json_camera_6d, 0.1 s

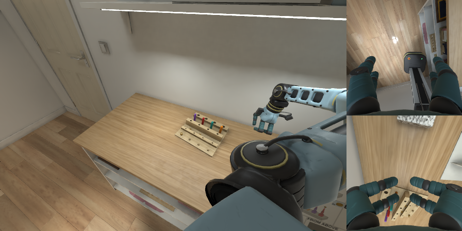R 426 70 677, -10 73 68, -27 63 -72, 19, tips 19 -18 109, 19 18 109, -19 18 109, -19 -18 109. L -477 167 255, 0 75 66, 70 -47 54, 112, tips 19 66 131, 19 -66 131, -19 -66 131, -19 66 131. Base. Head -46 41. Camera 635, 0 -75 -66
{"right": {"position": [0.426, 0.070, 0.677], "rotation": [0.958, 0.252, -0.135, -0.269, 0.635, -0.724], "gripper": 0.019, "thumb": [0.019, -0.018, 0.109], "index": [0.019, 0.018, 0.109], "middle": [-0.019, 0.018, 0.109], "ring": [-0.019, -0.018, 0.109]}, "left": {"position": [-0.477, 0.167, 0.255], "rotation": [-0.717, -0.460, 0.525, 0.697, -0.473, 0.539], "gripper": 0.112, "thumb": [0.019, 0.066, 0.131], "index": [0.019, -0.066, 0.131], "middle": [-0.019, -0.066, 0.131], "ring": [-0.019, 0.066, 0.131]}, "base": [0.000, 0.000, 0.000], "head": [-0.799, 0.721]}

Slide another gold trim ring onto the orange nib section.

{"right": {"position": [0.357, 0.070, 0.694], "rotation": [0.988, 0.108, 0.109, 0.011, 0.660, -0.751], "gripper": 0.019, "thumb": [0.019, -0.019, 0.109], "index": [0.019, 0.018, 0.109], "middle": [-0.019, 0.018, 0.109], "ring": [-0.019, -0.018, 0.109]}, "left": {"position": [-0.477, 0.167, 0.256], "rotation": [-0.717, -0.460, 0.525, 0.697, -0.473, 0.538], "gripper": 0.112, "thumb": [0.019, 0.066, 0.131], "index": [0.019, -0.066, 0.131], "middle": [-0.019, -0.066, 0.131], "ring": [-0.019, 0.066, 0.131]}, "base": [0.000, 0.000, 0.000], "head": [-0.797, 0.721]}
